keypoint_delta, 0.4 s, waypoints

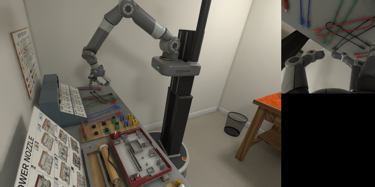R -265 466 1111, 29 93 24, -88 15 46, 19, tips 0 -22 158, 30 124 157, 0 20 160, -30 124 157. Base. Camera 609, 3 43 90, 100 -6 0

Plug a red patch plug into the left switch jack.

R521516489506501476521493509t500500500i500500500m500500500r500500500 B500500500
